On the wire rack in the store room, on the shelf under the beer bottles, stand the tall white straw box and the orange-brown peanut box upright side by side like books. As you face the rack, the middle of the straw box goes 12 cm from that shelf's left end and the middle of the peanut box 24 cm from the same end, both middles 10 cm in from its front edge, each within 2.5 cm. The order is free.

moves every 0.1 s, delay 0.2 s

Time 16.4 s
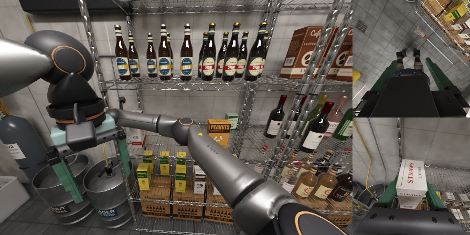C524 R442575408505545589600500495059e507551332 L463560294500600501575499566080e421512236

R500505499
R500504499
R500499500
hold
hold
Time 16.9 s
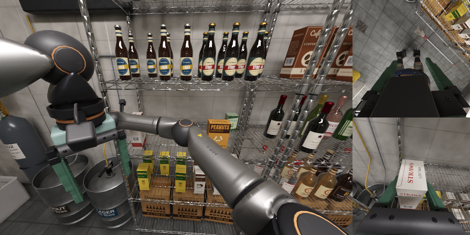C524 R442577409505545589600500495059e507552332 L463560294500600501575499566080e421512236

hold
R500499499
hold
R500500500500500500521
hold
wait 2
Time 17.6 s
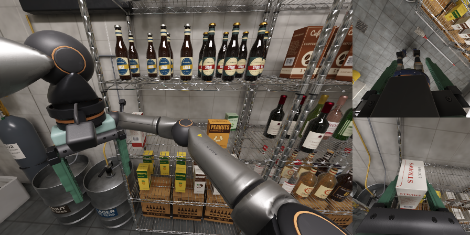C524 R442577409505545589600500494068e507551332 L463560294500600501575499566080e421512236

R500500499
R500499491
R500497480
R499495471
R499494465
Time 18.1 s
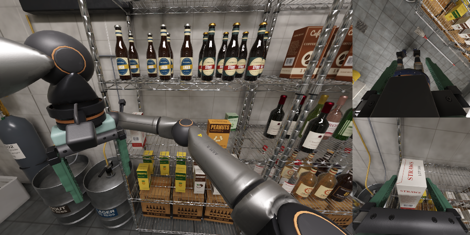C524 R442577406505545589600500495080e508551332 L463560294500600501575499566080e421512236

R503496466499501500500
R509498472498503500500e504491501
R520501479497507500500e508487501
R532504484496510499500e513488503
R542507492495513499500e518490505
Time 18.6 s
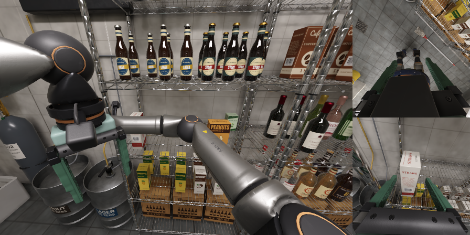C524 R444574389507547588600500492080e512546333 L463560294500600501575499566080e421512236

R550509500494516500500e521492506
R552509509494518501500e521492505
R551509515494519501500e519495504
R547508519495518501500
R545507521496518502500
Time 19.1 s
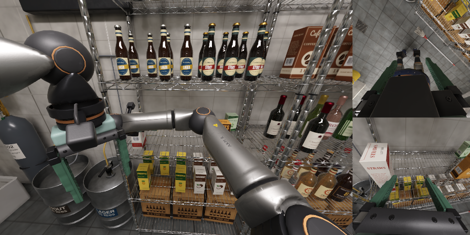C524 R469578388530554578594498465080e523542336 L463561294500600501575499566080e421512236

R545507522497519502500
R543506521497518502500
R542505520498518503500
R542505518498518503500
R542504517498518502500
